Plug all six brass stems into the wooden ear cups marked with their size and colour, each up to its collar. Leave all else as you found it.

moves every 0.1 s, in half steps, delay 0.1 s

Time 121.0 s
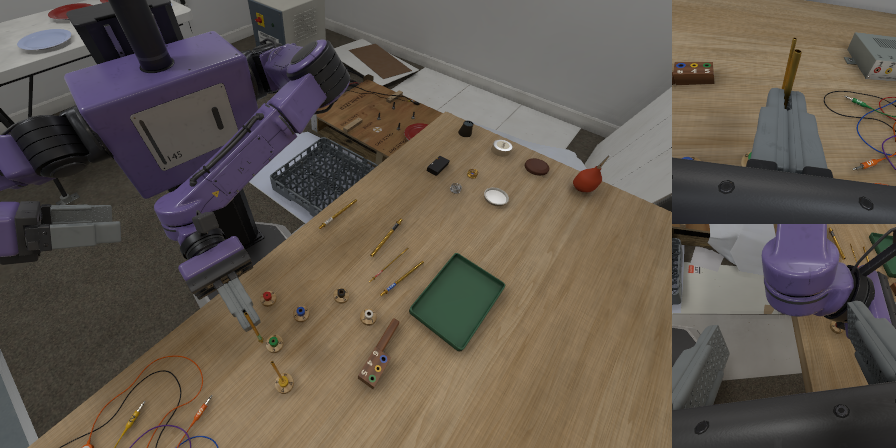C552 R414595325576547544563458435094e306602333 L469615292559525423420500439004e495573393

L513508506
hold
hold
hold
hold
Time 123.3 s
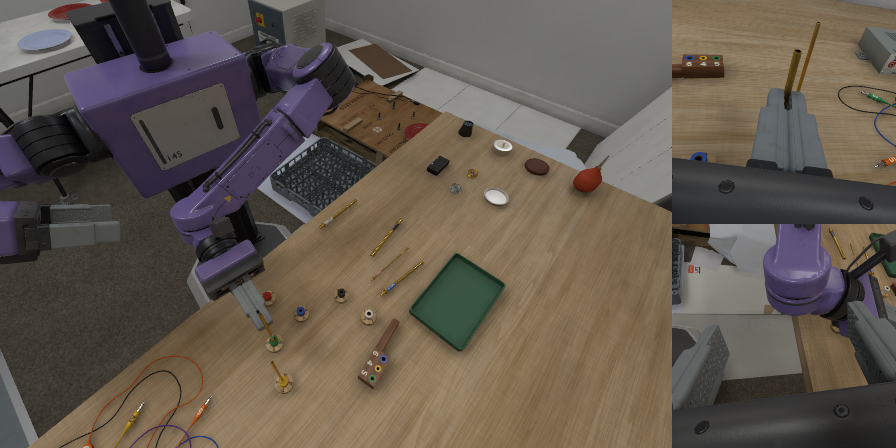C552 R414594325577547544563458435094e306603333 L472620293559524423420500439004e497574394

L504524501
hold
hold
L504508501
L504502501
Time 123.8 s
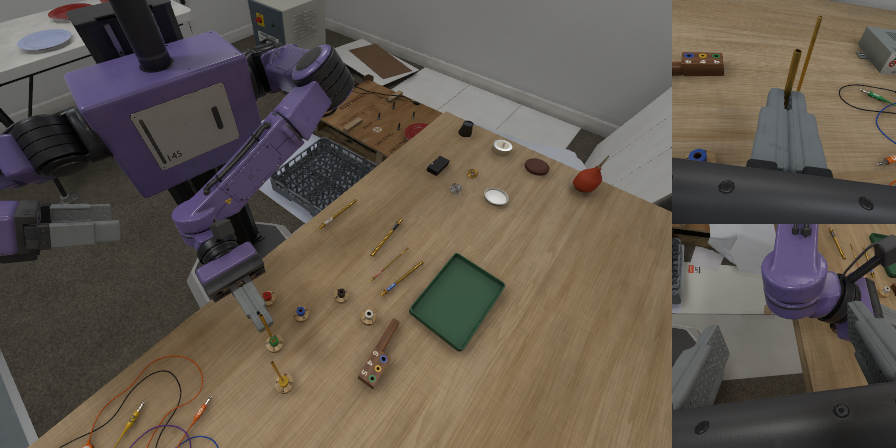C552 R414594325577547544563458435094e306603333 L472621293559523423420500439004e497575393

L504496501
L504490501
hold
L503492503
hold
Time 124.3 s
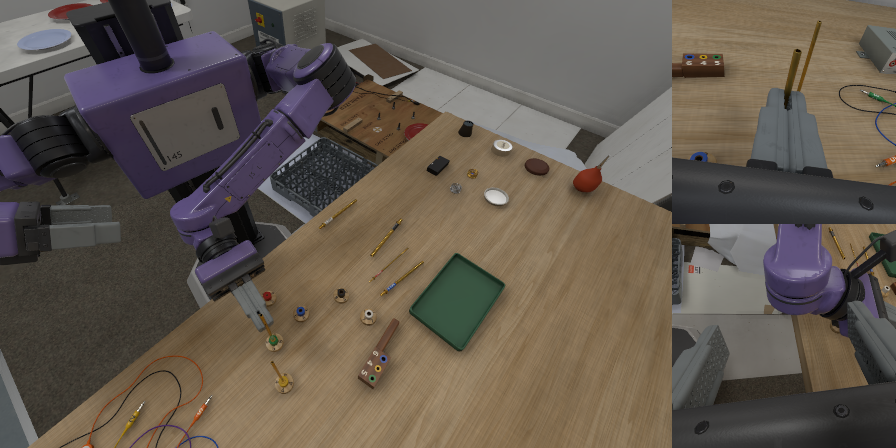C552 R414595324576547544563458435094e306603333 L472620293559525423420500439004e497574394

hold
hold
L501506501
L501512501
L503514503
L504512501500500500519
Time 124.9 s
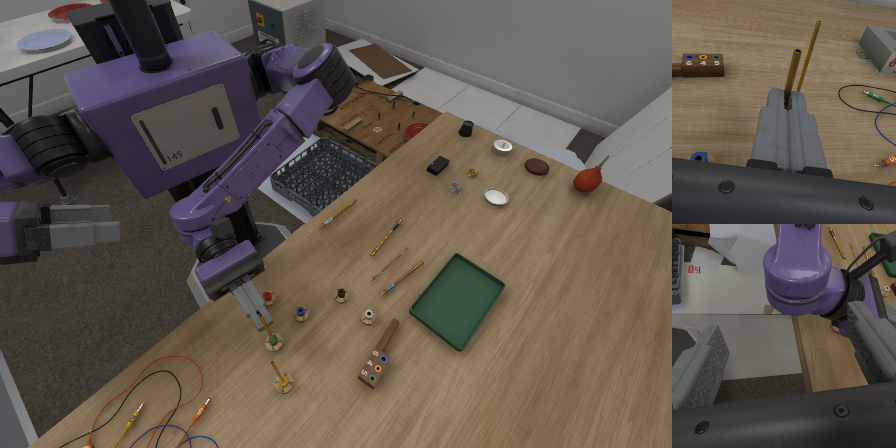C552 R414595325576547544563458435094e306603333 L472620293559525423420500439004e497574394

hold
hold
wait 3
L499502507
L495500514
L491496527500498503500
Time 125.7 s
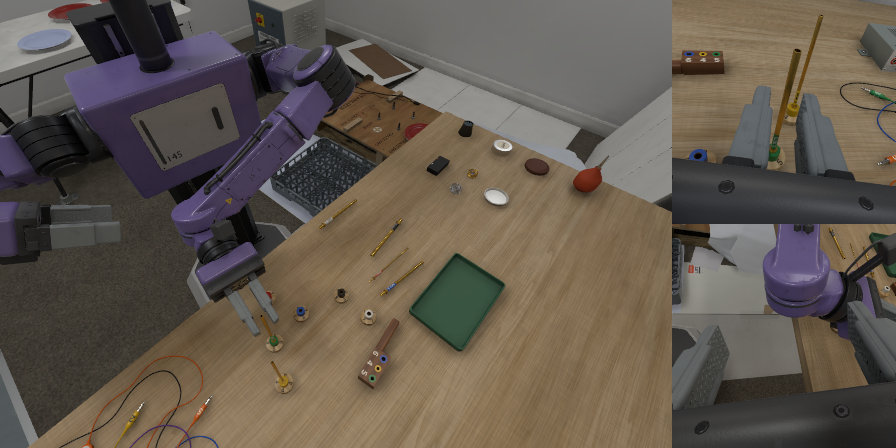C552 R414595324576547544563458435094e306603333 L472621293559525423420500439023e497575393

L489496539499494507500
L497498551499488516500
L507502558501482525503
L521508563503476532500
L531512564503472538500
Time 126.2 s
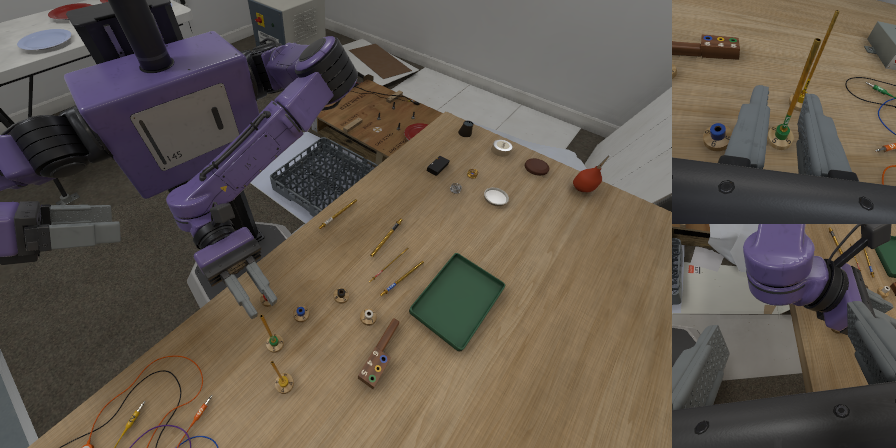C552 R414595324576547544563458435094e306603333 L471620302561530427425494435026e498572395

L537514563503468541500
L537516563503468544500
L537516563503468544500
L537516563503468544503
L537516563503466544500
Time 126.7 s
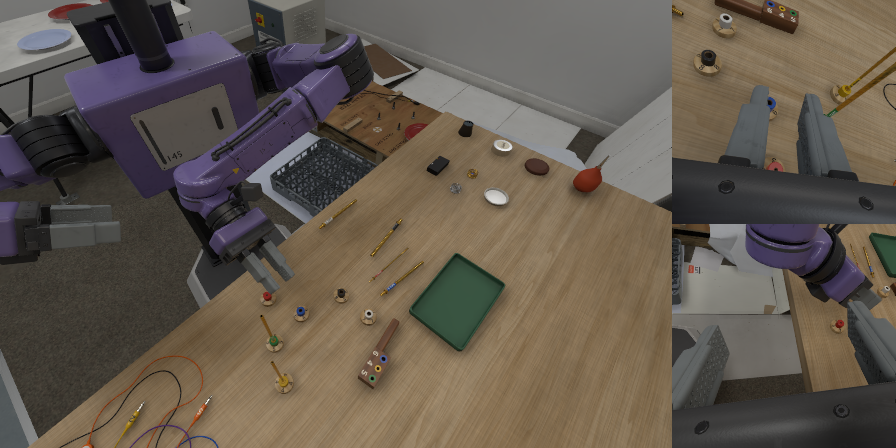C552 R414595325576547544563458435094e306603333 L477623314563549440443477421026e506573401

L537516563503466544500
L537516563502466542500
L534516564503468541500
L534516564503468541500
L533514562505468542500
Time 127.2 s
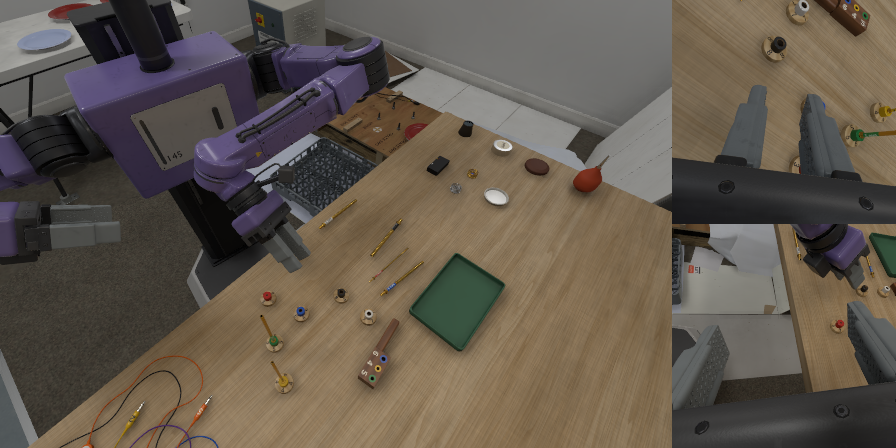C552 R414595325576547544563458435094e306603333 L483625326558568455471465411029e515577409

L533516562503468544500
L533514562503468544500
L531516564503468544500
L530514562503468544500
L530514562503468544500
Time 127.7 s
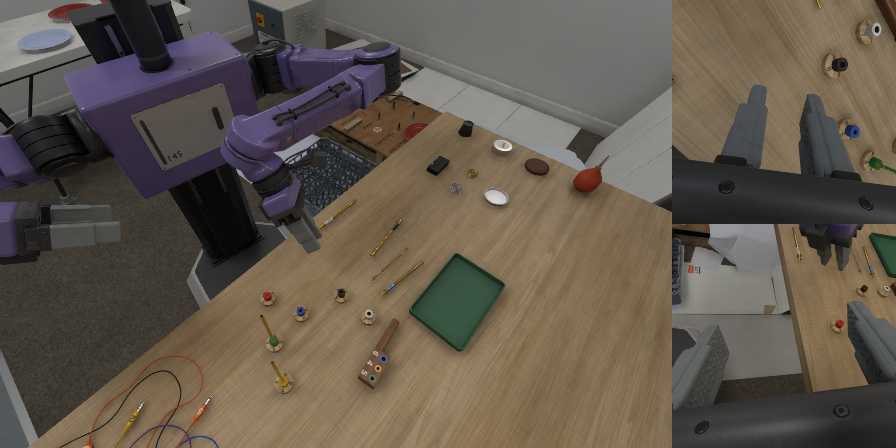C552 R414595325576547544563458435094e306603333 L489628338544584467501463407029e524584419

L528512561503468544500
L528512561505468542500
L528512561505468542500
L528512561505468542500
L528512561503468544500
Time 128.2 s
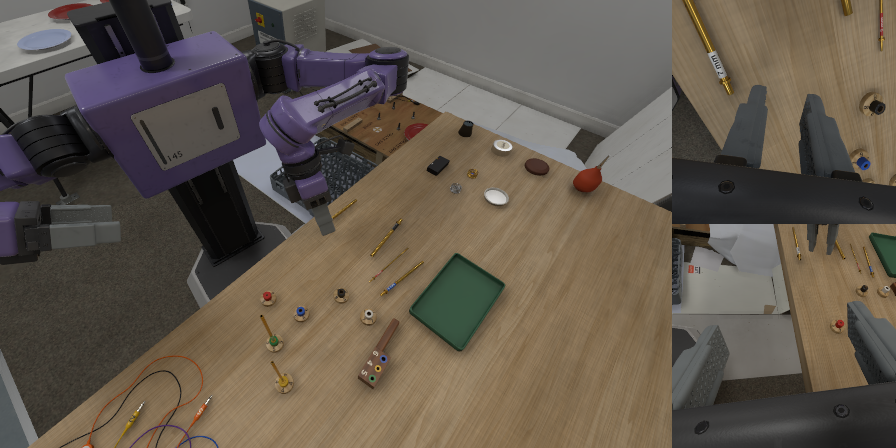C552 R414595325576547544563458435094e306603333 L494629350524594477531470410029e531592432

L527512560502468542500
L527510560502468542500
L528510558503468544500
L527508557503468544500
L525508553503470541500
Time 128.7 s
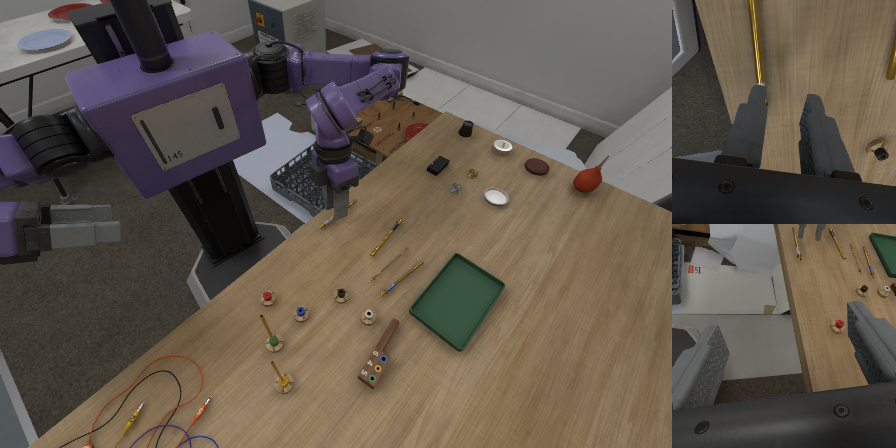C552 R414595325576547544563458435094e306603333 L499631361500598481556484419029e534599447

L522506547503474535500
L517506537503480527500
L514506526502486518500
L508504515
hold
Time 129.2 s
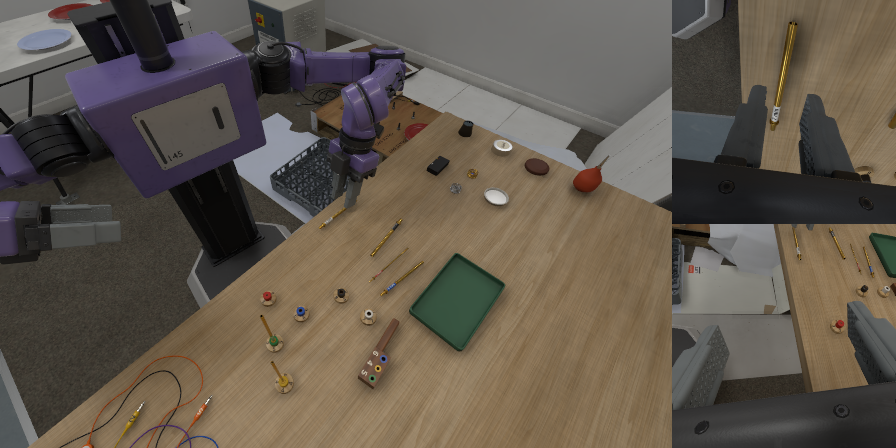C552 R414595325576547544563458435094e306603333 L503632369483597481570498429029e534603459

L504504504500500503500
L503504503
hold
hold
L501510501
L501518501
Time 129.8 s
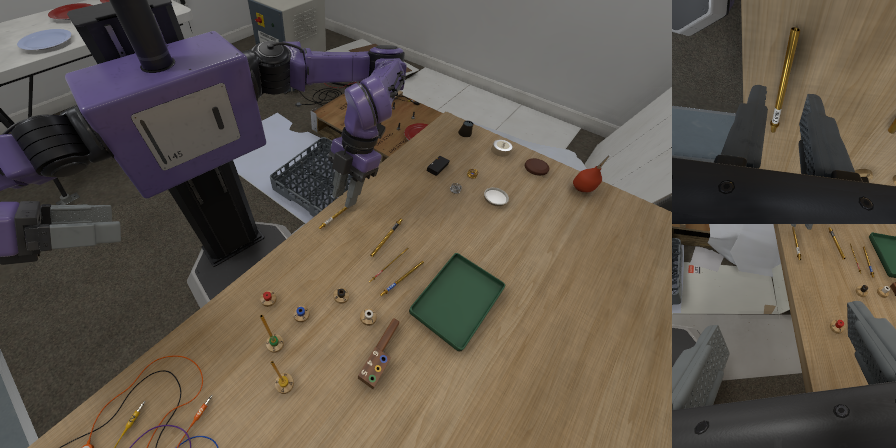C552 R414595325576547544563458435094e306603333 L503632369482597482570500429029e534603461

L499532501e502516480
L500540503
L501542501
L501536501
L501528501
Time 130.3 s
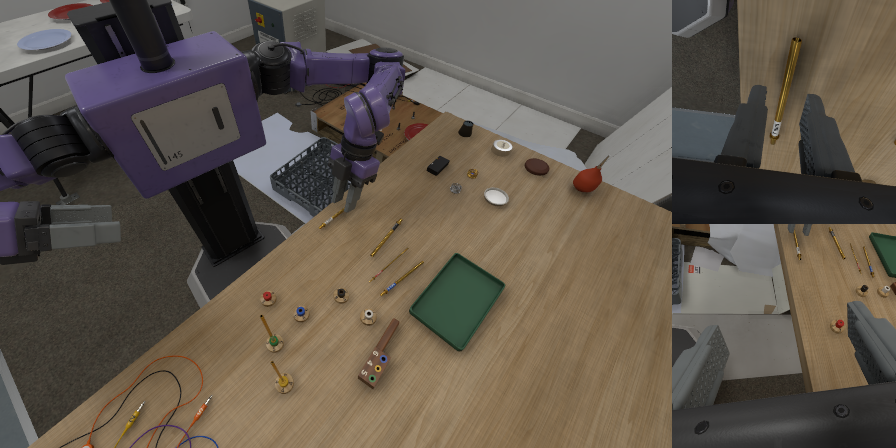C552 R414595325576547544563458435094e306603333 L503637369482597482570500429029e533605461

L501520501
L501514501
hold
hold
L501504501500500500471
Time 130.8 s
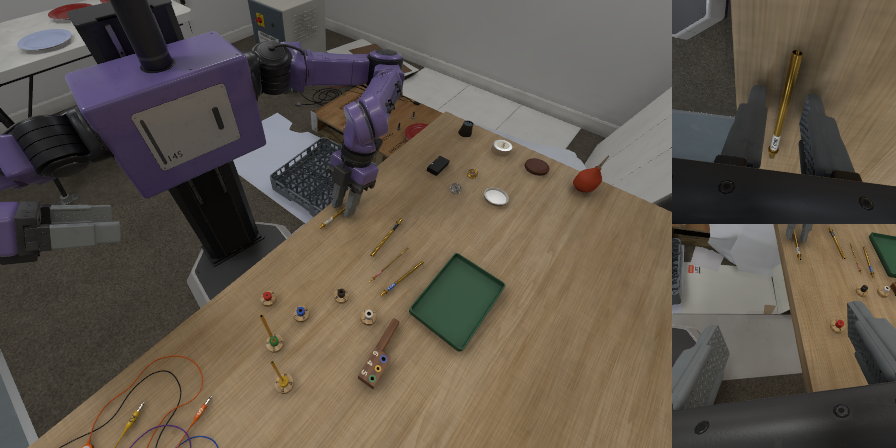C552 R414595325576547544563458435094e306603333 L503640369482597482570500429029e533606462

hold
hold
hold
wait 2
L503496503
L503488500
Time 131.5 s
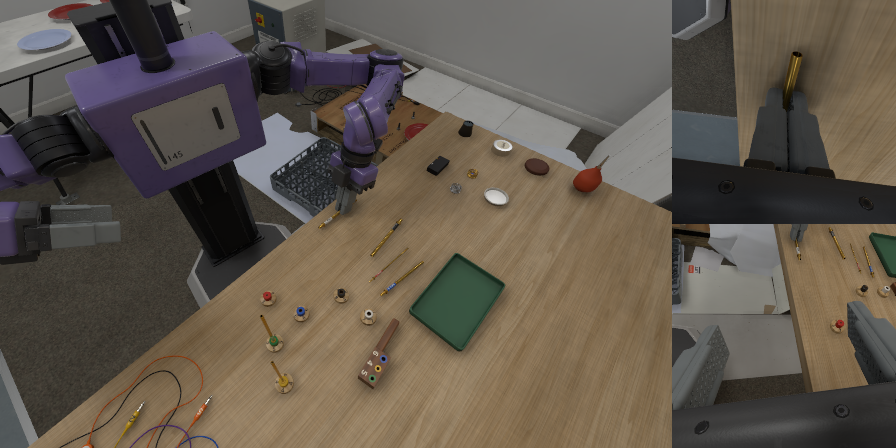C552 R414595325576547544563458435094e306603333 L502640369482597482570500429006e533606462

L503476497500502497500
L504468490501504493500
L503466481501510484500
L506466470500516476500
L505472459501522469500
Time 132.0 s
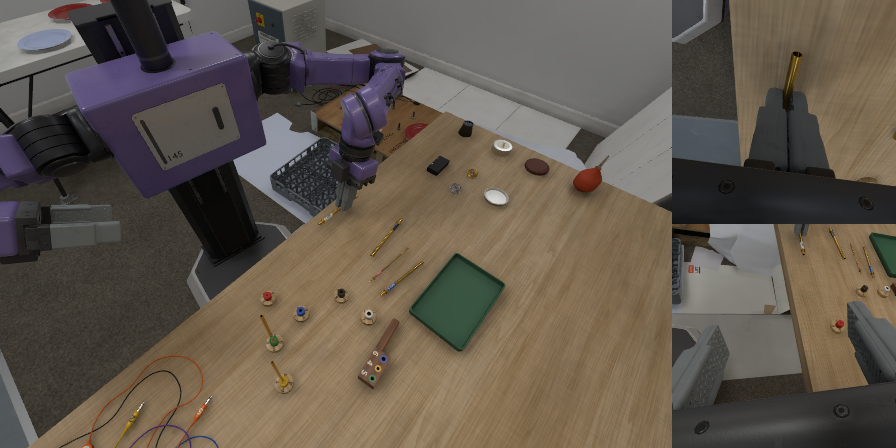C552 R414595325576547544563458435094e306603333 L503635367486597482568497427006e534605459

L508474450501526463500
L507478447501528460500
L509480446500528459500
L507480444499528456500
L507480444499528456500
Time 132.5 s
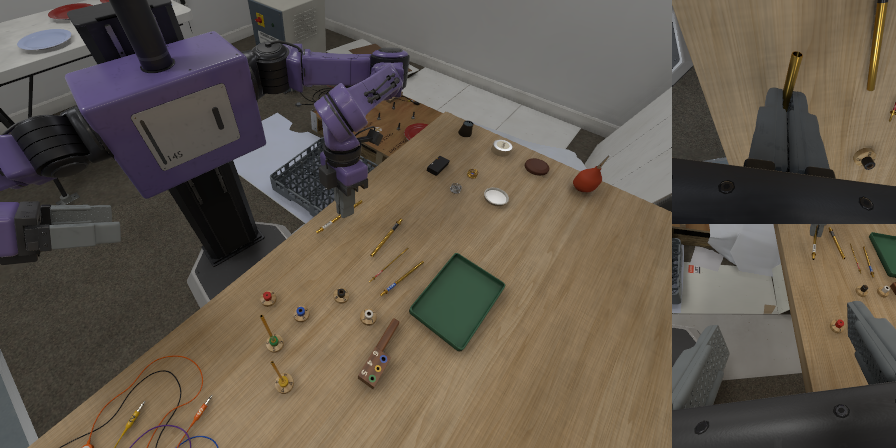C552 R414595324576547544563458435094e306603333 L504630358508598484552482416006e534598446

L507478444499528456500
L507478444500528459500
L506476443500528459500
L506476443500530459500
L507476442501530457500
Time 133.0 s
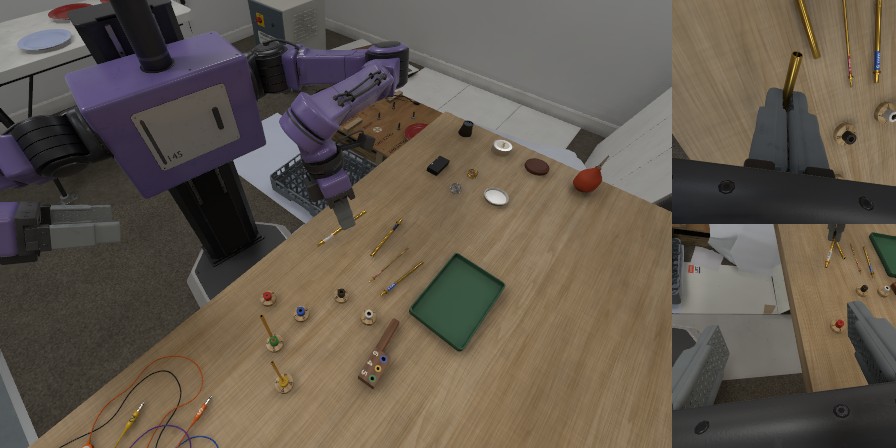C552 R414595324576547544563458435094e306603333 L505625346532593480528471409006e531589433

L507478442501530457500
L507480442501528457500
L504482442500528459500
L504484442500528459500
L503486440500530459500
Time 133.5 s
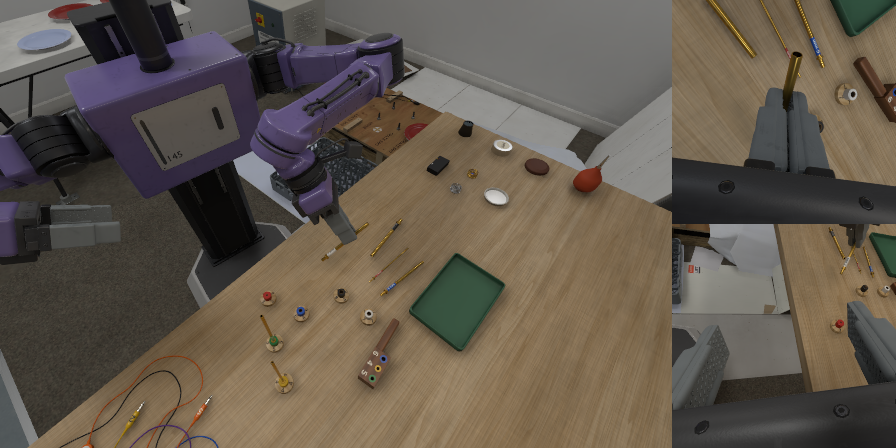C552 R414595324576547544563458435094e306603333 L505620334552581472500467405006e526582424

L504490442501530457500
L503490440501530457500
L502490442501528457500
L502490442500528459500
L500490441500530459500
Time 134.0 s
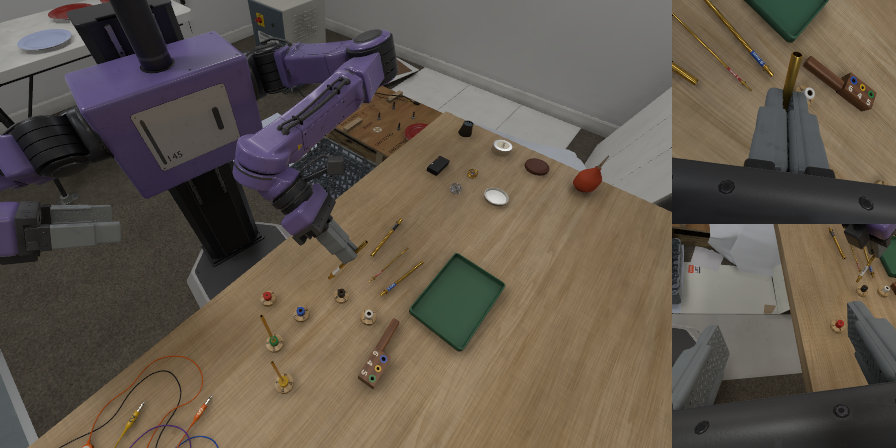C552 R414595325576547544563458435094e306603333 L506618322567564461473472408006e520577416

L500490441500530459500
L500490441500530459500
L500490441501528457500
L500490441501528457500
L497490441501528457500
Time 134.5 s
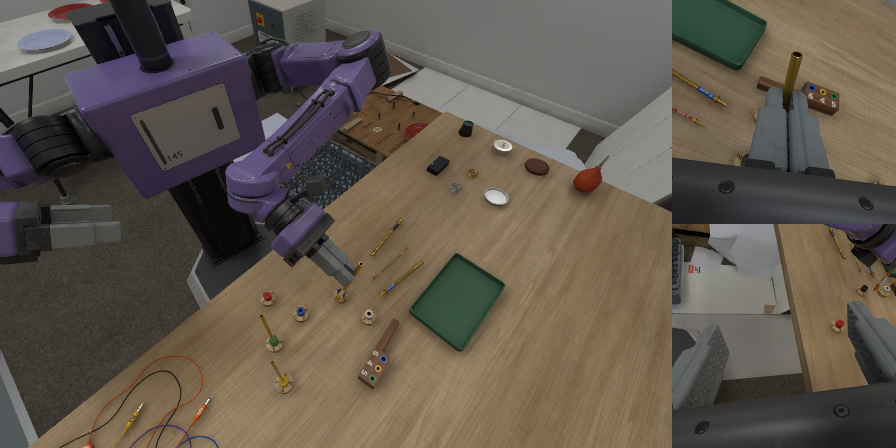C552 R414595325576547544563458435094e306603333 L505615310573544448449483415006e516575410

L498490446500528462500
L498492452498526466500e471510463
L498494463499520475500
L499496475501514482500
L501498487
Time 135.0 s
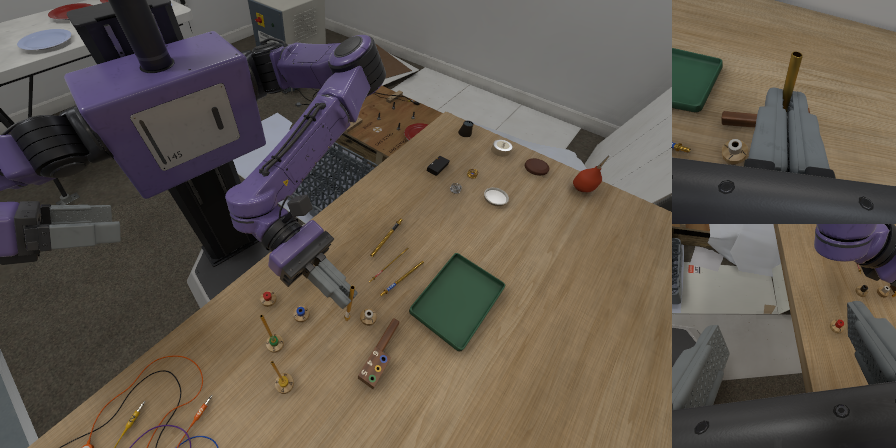C552 R414595325576547544563458435094e306603333 L504613300572526436434497425006e513576406

hold
L503502500
hold
hold
L510504507
L517506511
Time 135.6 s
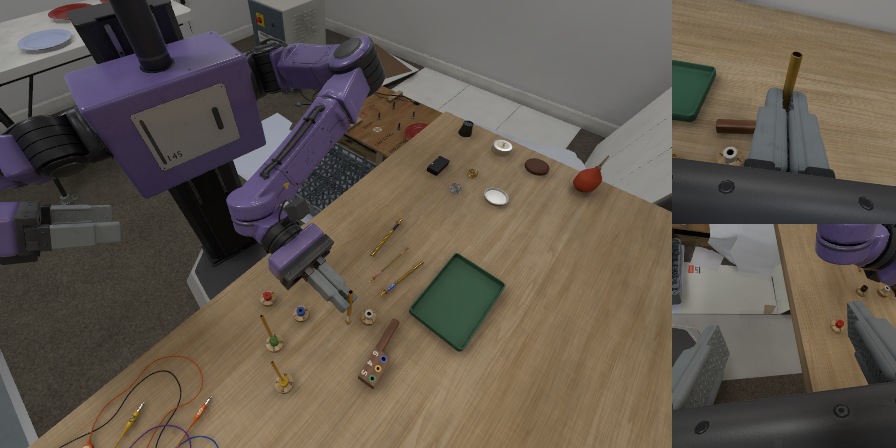C552 R414595325576547544563458435094e306603333 L504613299571525434432500427006e512576405

L531508520
L542512528
L547514532
L547514532499500499500
L535514524
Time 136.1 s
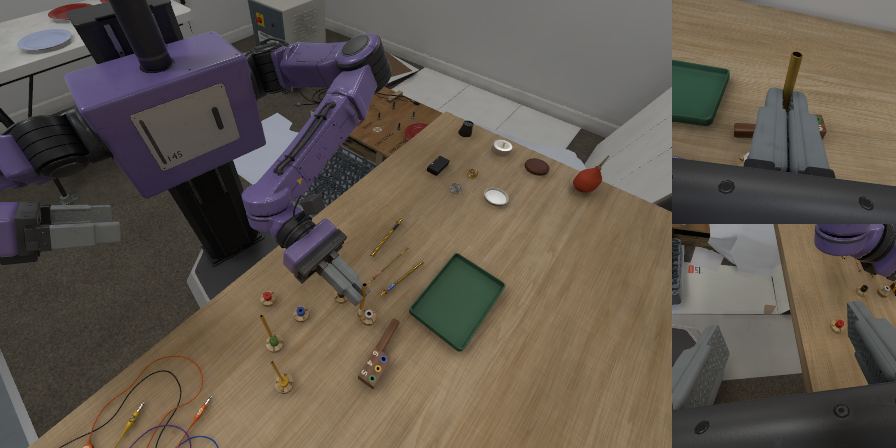C552 R414595325576547544563458435094e306603333 L510614303571524434432500427006e516577409

L523512516
hold
L506506503
hold
hold
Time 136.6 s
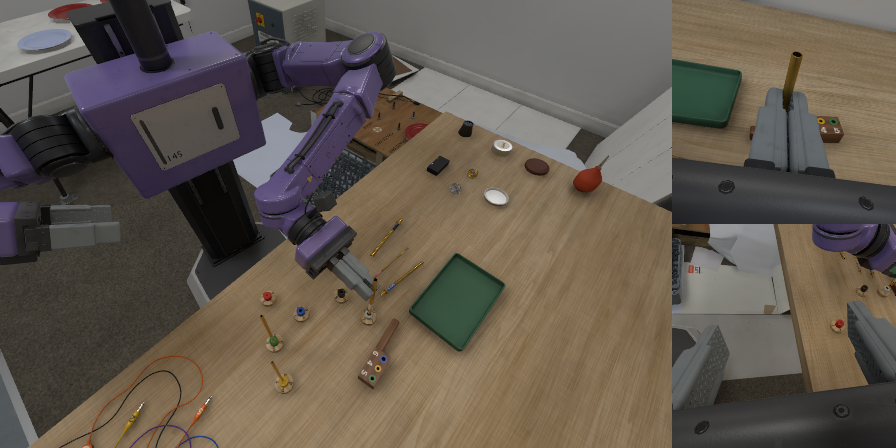C552 R414595324576547544563458435094e306603333 L514616305571524434432500427006e519578413

hold
L503504503
L503506503
L501510501
L503514503
L501514501
L503514503
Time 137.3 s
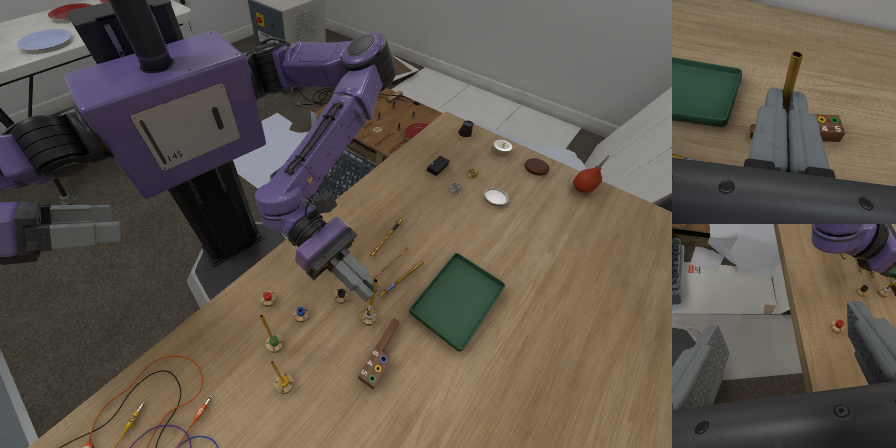C552 R414595324576547544563458435094e306603333 L514617305571524434432500427006e519578412

L501514501
L504512501
L504512501
hold
hold
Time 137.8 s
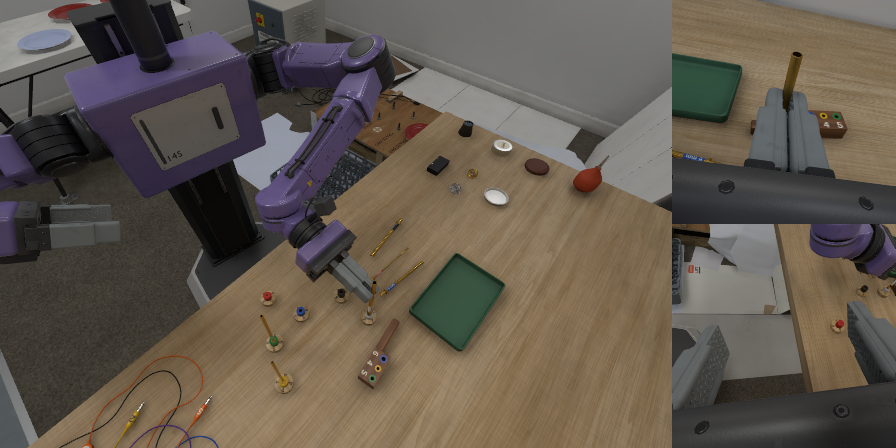C552 R414595325576547544563458435094e306603333 L514618305571523434432500427006e519579412

hold
hold
L503510500
L503518500
L503522500
L504526501
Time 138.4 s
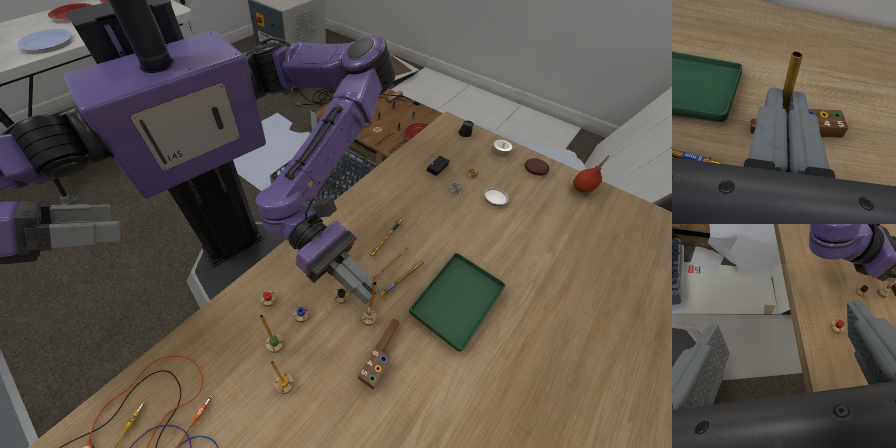C552 R414594325577547544563458435094e306603333 L514619305571523434432500427006e518579412

hold
hold
L504516501
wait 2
L504510501
L504504501
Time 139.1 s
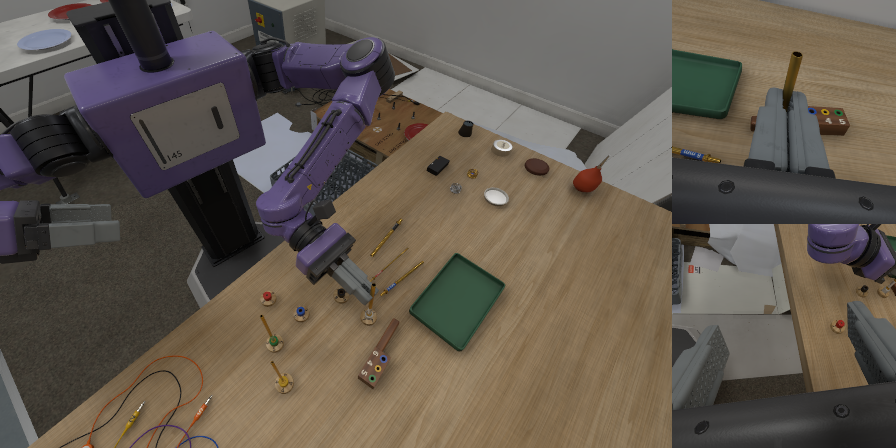C552 R414594325577547544563458435094e306603333 L514621305571522434432500427006e518580411

L504496501
L504492501
L503490500
L501492501
hold
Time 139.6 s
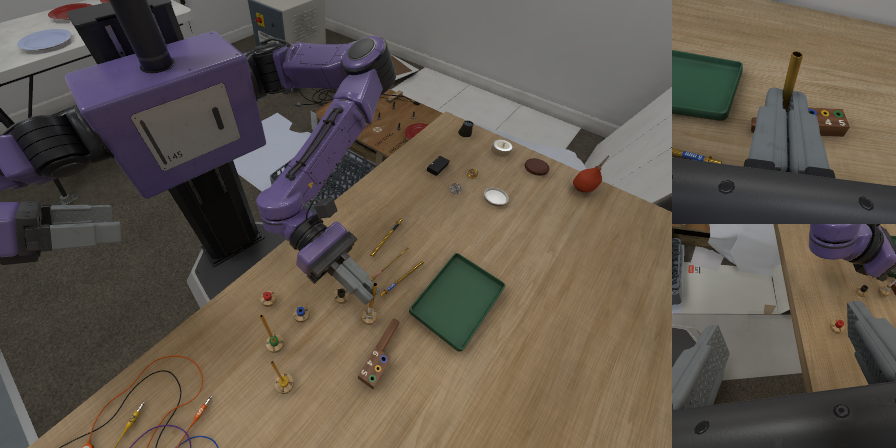C552 R414595325576547544563458435094e306603333 L514619305571524434432500427006e519579412

hold
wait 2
L503508503
L503512503
L503514503
L503512500500500500517
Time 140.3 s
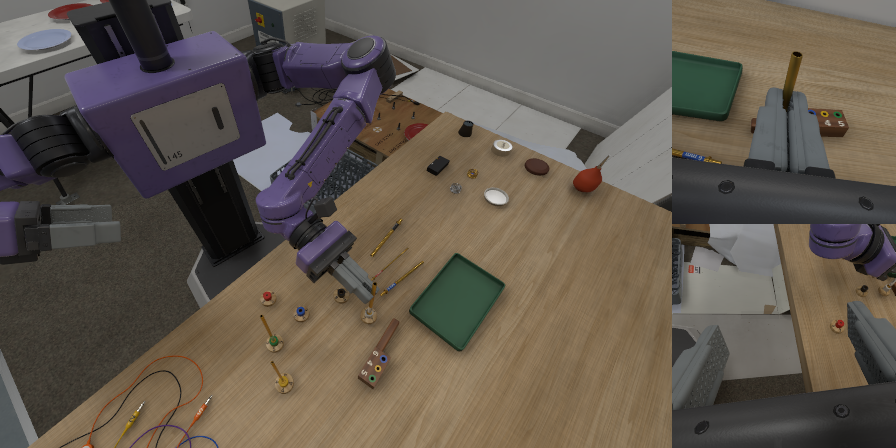C552 R414595325576547544563458435094e306603333 L514619305571524434432500427006e519579412

hold
hold
hold
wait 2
L497502506
L492500512
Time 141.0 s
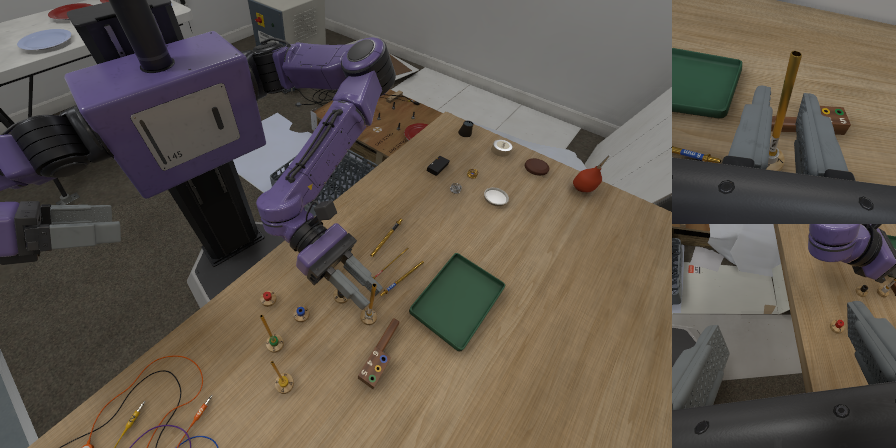C552 R414595325576547544563458435094e306603333 L514621305571524434432500427023e518580411

L487498520499498504500
L486496528500494508500
L490498532501490517500
L501502531501484525503
L513510528502478534500
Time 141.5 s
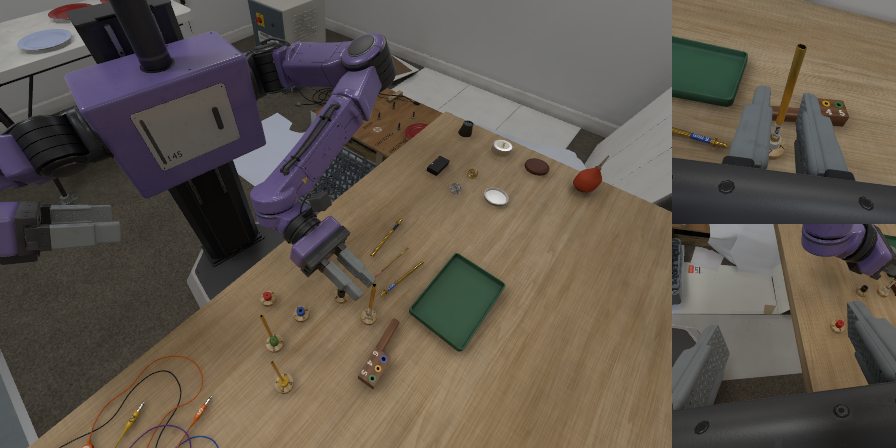C552 R414595325576547544563458435094e306603333 L511620309572527436434497425023e519578412

L524514524500474541500
L529518521501472544500
L531518520502472545500
L531518520502472545500
L528518520502472545500
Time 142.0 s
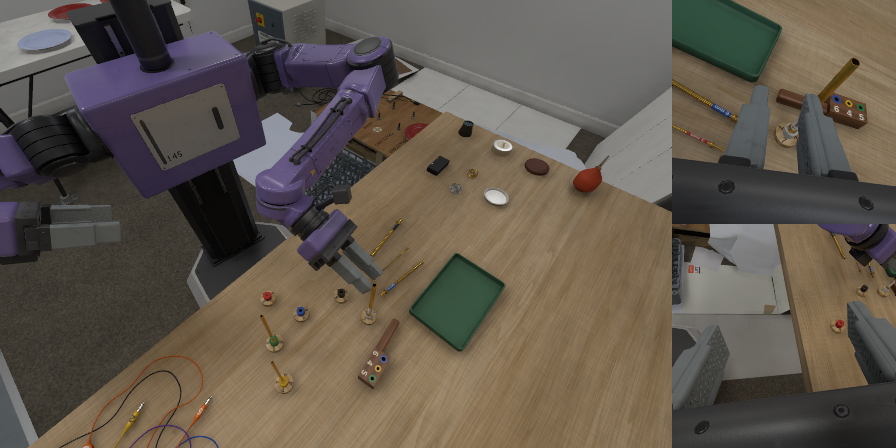C552 R414595325576547544563458435094e306603333 L515622313572548449451482415026e521580415

L528516520501470544500
L528516520502470545503
L526516519502472545500
L525516520502472545500
L525518520501472544500
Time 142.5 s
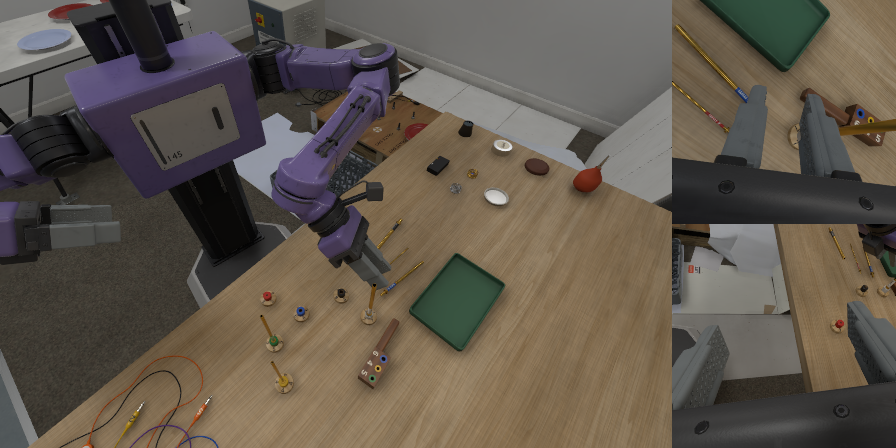C552 R414595325576547544563458435094e306603333 L520625317562569463476472407029e523584416

L525516520501472544500
L525516520502472545500
L524514519502472545500
L524514519502472545500
L522514517501470544500
